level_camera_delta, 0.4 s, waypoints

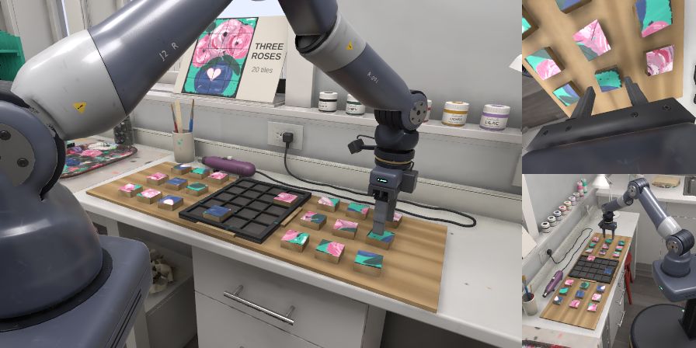R 248 323 598, 1 100 0, 57 -1 82, 56. Base. Camera 381, 0 35 94, 100 -1 0

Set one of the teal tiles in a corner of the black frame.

R498524502 B500500500
